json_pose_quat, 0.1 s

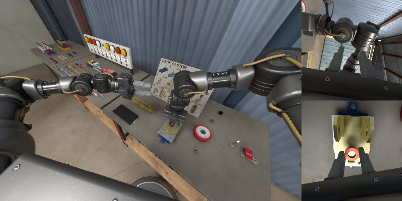R 460 -29 83, 1 0 -100, -16 -99 0, 30. L 441 104 324, 0 -100 0, 0 0 100, 34. Base. Camera 129 19 595, 68 16 -72, 23 -97 0
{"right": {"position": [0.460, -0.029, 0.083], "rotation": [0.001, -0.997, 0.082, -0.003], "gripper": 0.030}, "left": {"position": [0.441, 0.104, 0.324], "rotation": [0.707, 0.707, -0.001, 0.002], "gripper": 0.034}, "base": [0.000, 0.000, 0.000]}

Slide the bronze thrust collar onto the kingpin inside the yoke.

{"right": {"position": [0.460, -0.030, 0.069], "gripper": 0.025}}
